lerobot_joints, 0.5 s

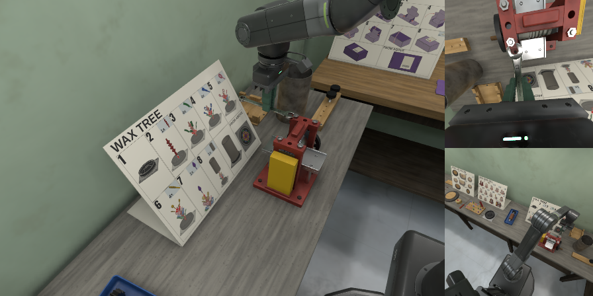R joints 18 41 71 0 67 -14, 576 -232 180, 0 0 -100, 6 100 0, 13. Torso joints 454. Camera 327 355 626, 42 -59 -69, -84 -54 -5
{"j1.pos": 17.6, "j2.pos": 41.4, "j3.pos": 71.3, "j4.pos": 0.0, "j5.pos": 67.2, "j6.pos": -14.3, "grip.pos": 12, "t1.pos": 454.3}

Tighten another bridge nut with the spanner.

{"j1.pos": 18.3, "j2.pos": 40.3, "j3.pos": 73.3, "j4.pos": -0.1, "j5.pos": 66.6, "j6.pos": -15.6, "grip.pos": 0, "t1.pos": 454.3}
